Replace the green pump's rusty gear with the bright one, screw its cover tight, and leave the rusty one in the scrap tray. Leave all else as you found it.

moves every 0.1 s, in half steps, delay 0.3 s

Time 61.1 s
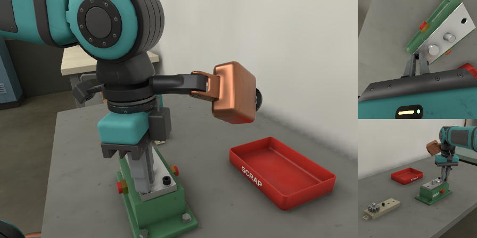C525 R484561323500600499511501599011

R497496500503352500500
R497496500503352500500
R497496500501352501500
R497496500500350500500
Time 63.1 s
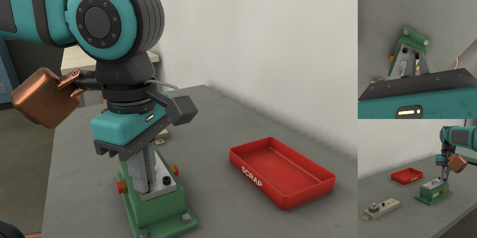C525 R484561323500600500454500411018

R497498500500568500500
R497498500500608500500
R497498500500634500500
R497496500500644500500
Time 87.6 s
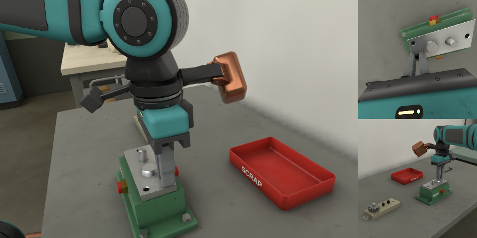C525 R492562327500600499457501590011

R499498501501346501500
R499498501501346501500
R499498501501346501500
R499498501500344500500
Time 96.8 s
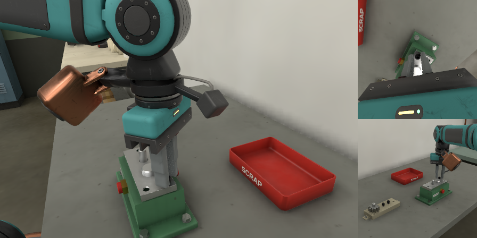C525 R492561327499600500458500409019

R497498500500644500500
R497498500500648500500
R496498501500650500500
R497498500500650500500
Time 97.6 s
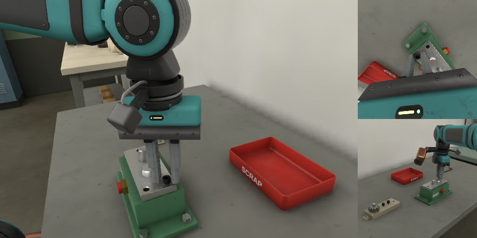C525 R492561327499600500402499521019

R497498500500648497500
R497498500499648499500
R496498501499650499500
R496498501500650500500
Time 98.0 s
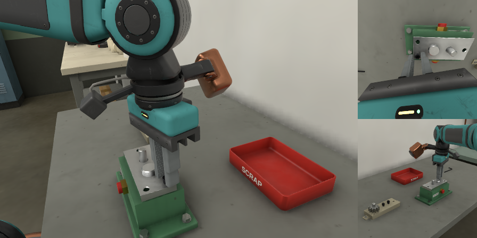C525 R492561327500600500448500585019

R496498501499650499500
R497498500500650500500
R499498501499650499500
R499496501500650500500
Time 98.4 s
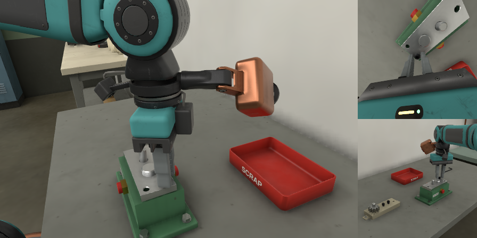C525 R492561327500600500525500597019

R499496501499648501500
R497496500499648501500
R497498500499650501500
R497498500500650500500
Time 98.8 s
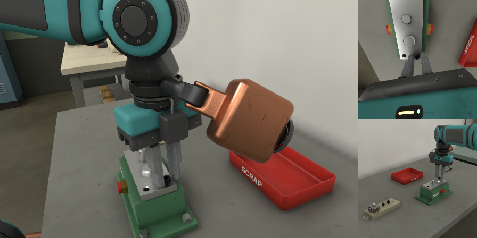C525 R492561327500600500587500549019

R497498500500650500500
R497498500500650500500
R499498501499626501500
R499498501499582501500
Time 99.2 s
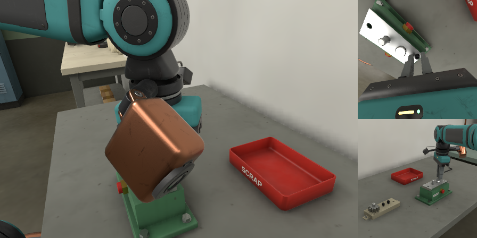C525 R492561327500600500596500471019

hold
hold
R497496500500504500481
hold
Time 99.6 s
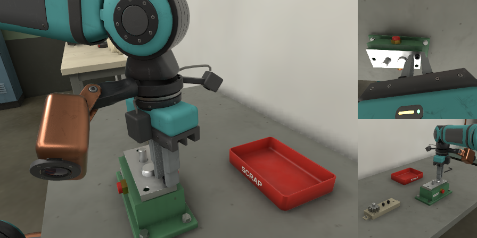C525 R492561327500600500560500420019

hold
hold
R497498500500476500500
R497498500500434500500
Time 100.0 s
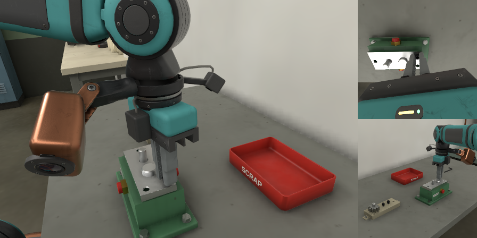C525 R492561327500600500558500418011

R497498500500392500500
R497496500500368500500
R497496500500356500500
R497498500501352499500
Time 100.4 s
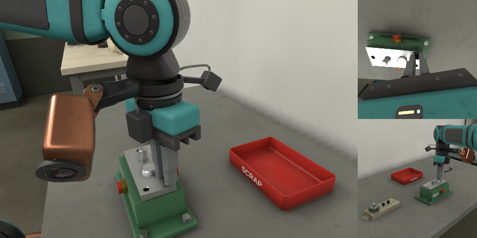C525 R492561327500600500571500430011

R497498500501350499500
R497498500501350499500
R497498500500352497500
R499498499500352497500
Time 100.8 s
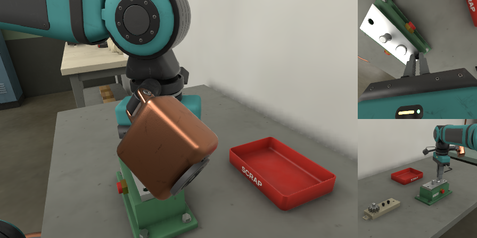C525 R492561327499600500600501499011

R499498499501352499500
R500496500501350499500
R500496500501350499500
R500496500501350499500
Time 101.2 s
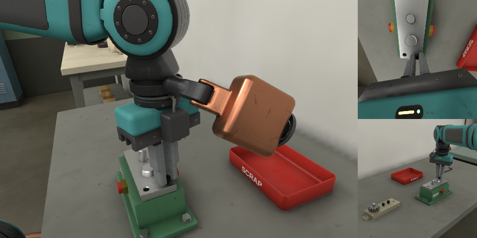C525 R492561327500600500570500571011

R500498500501350499500
R499498501501350499500
R499498501501350499500
R499498501501350499500
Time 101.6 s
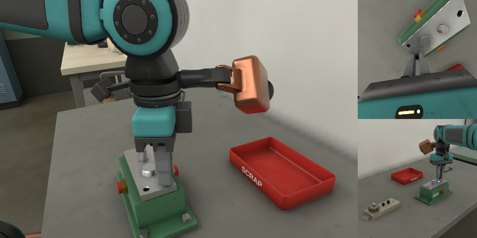C525 R492561327500600500497500600011

R499498501500350500500
R499498501501350501500
R499498501501352501500
R499496501501352501500
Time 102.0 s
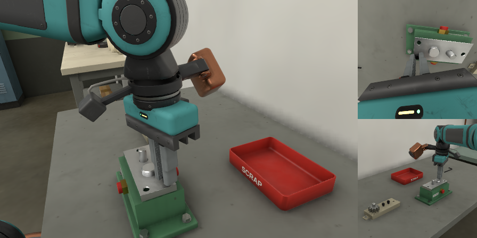C525 R492561326500600500426501567011

R499496501500350500500
R499496501500350500500
R499496501500350500500
R497498503500350500500
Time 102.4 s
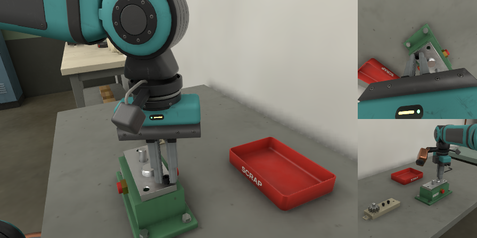C525 R492561326500600500400500494011

R497498503500374500500
R497498503500418500500
hold
hold
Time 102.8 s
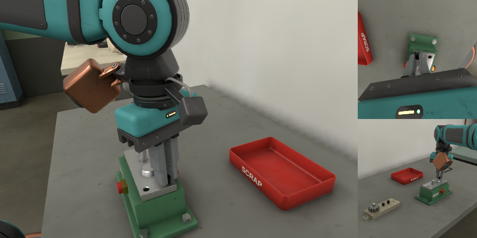C525 R492561326500600500436500423011

hold
R496498501500498500500
hold
hold
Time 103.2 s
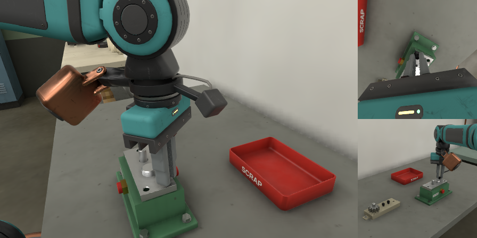C525 R492561327500600500457500409011

hold
R497498503500502500510
R497498503500502500508
hold
R497496500
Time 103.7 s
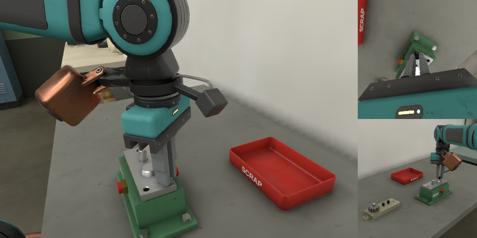C525 R492561327500600500458500409011

R497496500500524500500
R497496500500566500500
R497498500500608500500
R497498500500634500500
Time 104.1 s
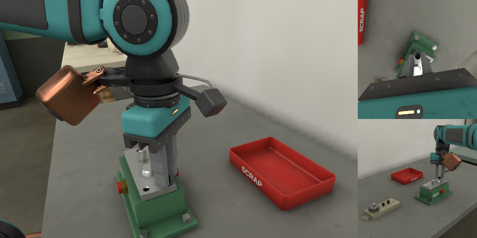C525 R492561327500600500458500409019

R497498500500644500500
R497498500500648500500
R499498501501650499500
R499498501501650499500
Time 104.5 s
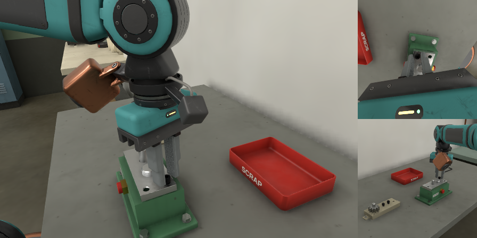C525 R492561327500600500423500437019

R499498501501650499500
R497496500500650500500
R497496500499650499500
R497496500499650499500
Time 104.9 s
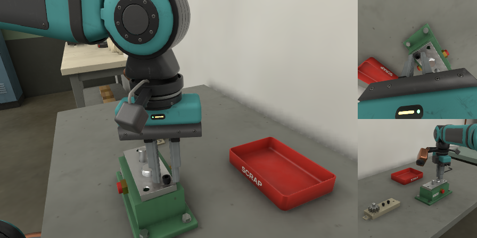C525 R492561327500600500401500511019

R497498500499650499500
R497498500499648499500
R497498500499648499500
R499498501499650499500
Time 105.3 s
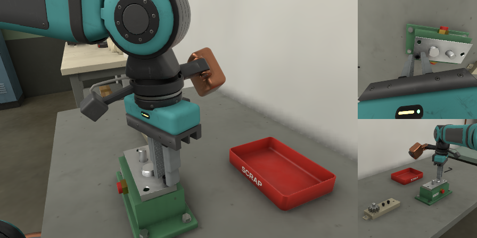C525 R492561327500600500439500580019

R499498501499650499500
R499498501500650500500
R497498500500650500500
R497496500500650500500
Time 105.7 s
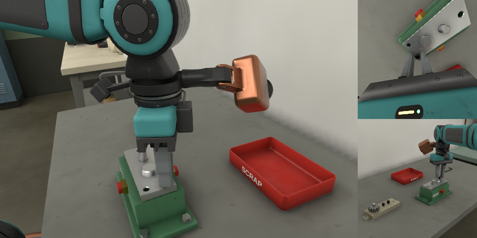C525 R492561326500600500515500599019

R496496501499650499500
R496496501499648501500
R496498501499648501500
R499498501499650501500
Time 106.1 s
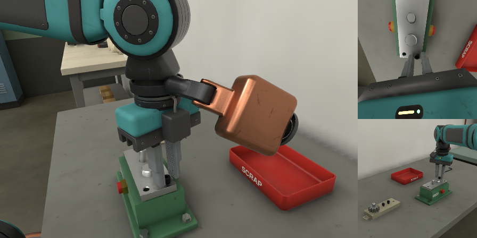C525 R492561327500600500582500557019

R499498501500650500500
R499498501500650500500
R497498500500626500500
R497498500500582500500
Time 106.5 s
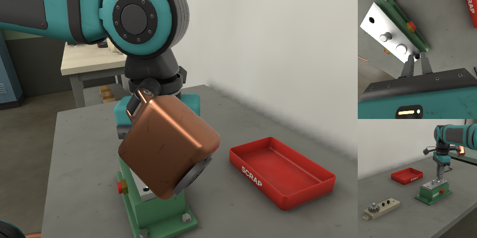C525 R492561327500600500598500481019

hold
hold
R497496500500504500481
hold
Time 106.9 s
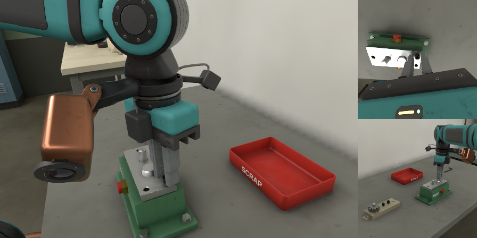C525 R492561327500600500563500422019

hold
hold
R497496500500476500500
R497496500500434500500
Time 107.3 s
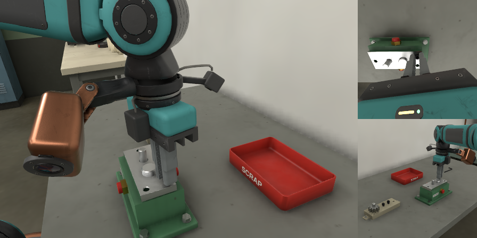C525 R492561327500600500558500418011

R497496500500392500500
R497496500500368500500
R497496500500356500500
R497496500499354499500
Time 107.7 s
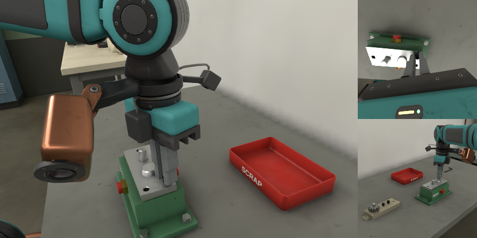C525 R492561327500600500571500430011

R497496500499352499500
R497496500499350499500
R499496501500350500500
R499496501501350499500
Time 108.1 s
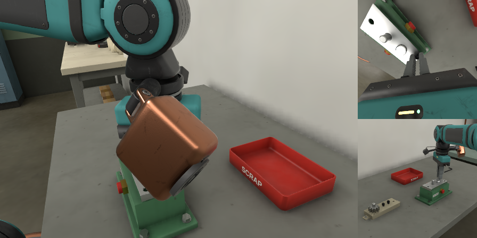C525 R492561327499600500600501499011

R499496501501350499500
R499496501501350499500
R499496501501350499500
R499496501501350499500
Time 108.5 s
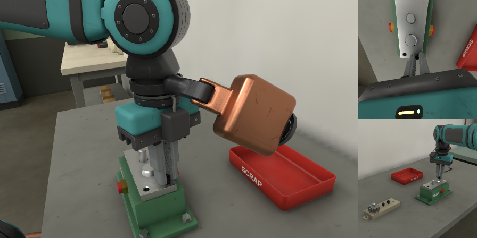C525 R492561327499600499570501571011

R499496501501350499500
R499496501503352500500
R499496501503352500500
R499496501501352501500
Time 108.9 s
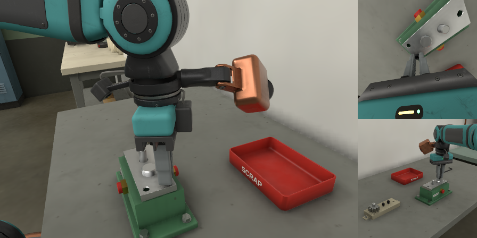C525 R492561327500600499497501600011

R499496501500350500500
R499496501500350500500
R499496501501350501500
R499496501501350501500
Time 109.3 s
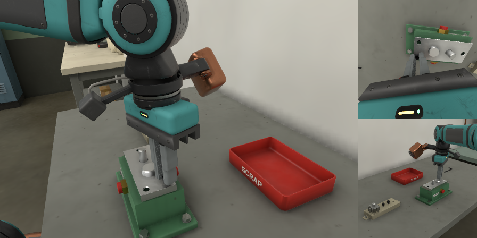C525 R492561327500600500426500568011

R499496501501350501500
R499496501500350500500
R499496501500350500500
R499496501500350500500
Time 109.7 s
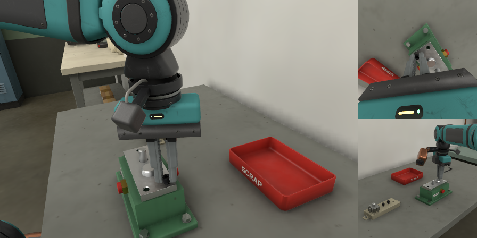C525 R492561327500600500400500493011

R499498501500376500500
R499498501500418500500
hold
hold
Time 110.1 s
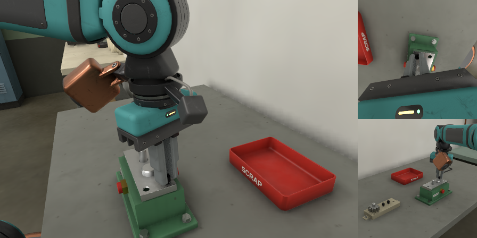C525 R492561327500600500436500423011

hold
hold
hold
R499498501500500500510
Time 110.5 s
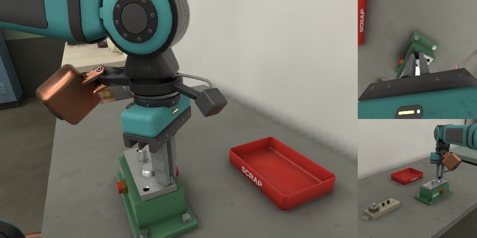C525 R492561327500600500458500409011

R499498501500500500508
hold
hold
R497496500500526500500
R497496500500568500500
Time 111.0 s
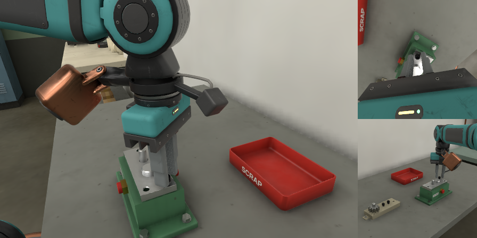C525 R492561327500600500458500409020

R497498500500608500500
R497498500500634500500
R497498500500644500500
R497498500500648500500
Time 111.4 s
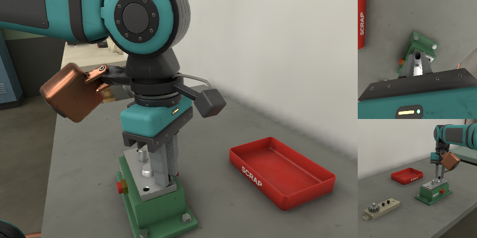C525 R492561327500600500448500414019

R497498500501650499500
R497498500500650497500
R496498501500650497500
R496498501499650499500
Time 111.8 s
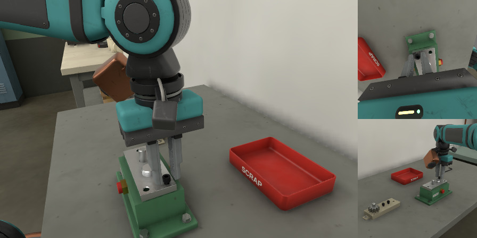C525 R492561327499600500404499471019

R497498503500650500500
R499498501500650500500
R499498501500648500500
R497498500499648499500
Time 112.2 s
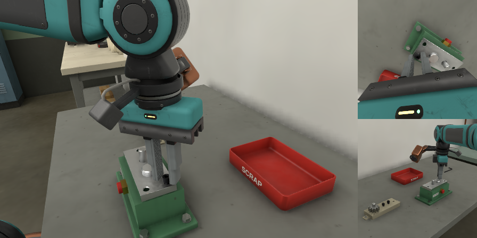C525 R492561327500600500413500549019

R497498500499650499500
R497498500499650499500
R497498500499650499500
R497498500499650499500
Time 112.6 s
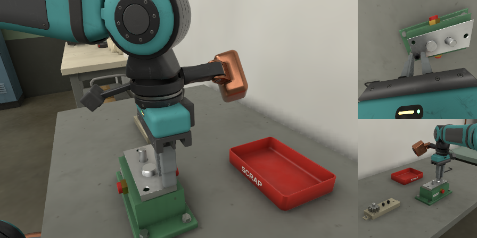C525 R492561327499600500475500597019

R497498500499650499500
R499498501500650500500
R499498501500648500500
R499498501499648501500
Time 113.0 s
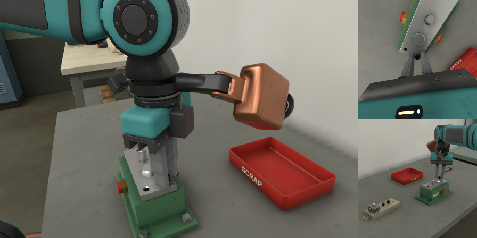C525 R492561326500600500553500585019

R497498500499650501500
R496498501499650501500
R496498501500650500500
R496498501500650500500
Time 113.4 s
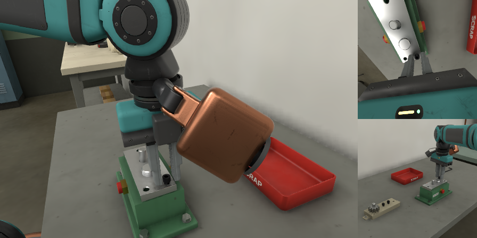C525 R492561327500600500598500521019

R499498501500626500500
R499498501500582500500
hold
hold
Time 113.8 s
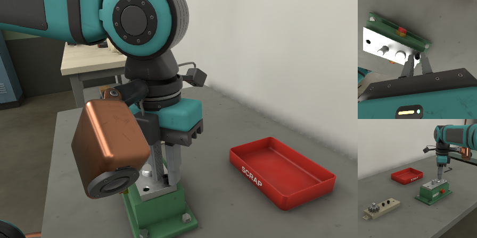C525 R492561327500600500583500444019

R497498500501504501481
hold
hold
R497498500500500500500
